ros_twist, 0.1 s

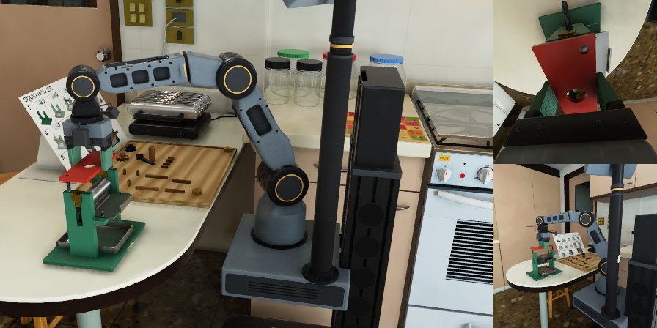R 487 207 975, -1 0 -100, -100 -2 1, 64. Base. Camera -53 1248 1436, 15 -91 -38, -98 -18 2

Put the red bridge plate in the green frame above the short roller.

twist: {linear: {x: -0.007, y: -0.006, z: -0.024}, angular: {x: 0.00, y: -0.06, z: 0.00}}
gripper: {position: 0.054}
cmd_vel: {linear: {x: 0.000, y: 0.000}, angular: {z: 0.00}}
